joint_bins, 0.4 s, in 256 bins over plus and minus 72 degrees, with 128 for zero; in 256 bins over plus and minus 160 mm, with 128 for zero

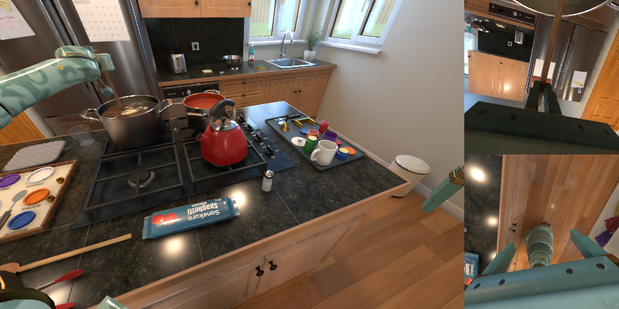R joints 134 59 -117 113 -105 109 -145, 412 -296 239, 0 0 -100, -35 -94 0, 110. L joints 109 72 -96 68 35 -48 -99, 612 717 375, 74 66 -13, -67 74 1, 11. Torso joints 371. Base. Head 21 39. Camera 135 31 505, 73 27 -63, 35 -94 0

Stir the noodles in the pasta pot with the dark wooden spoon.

128 128 128 128 128 128 128 255 127 143 132 165 130 102 142 0 128 128 128 128 128 128
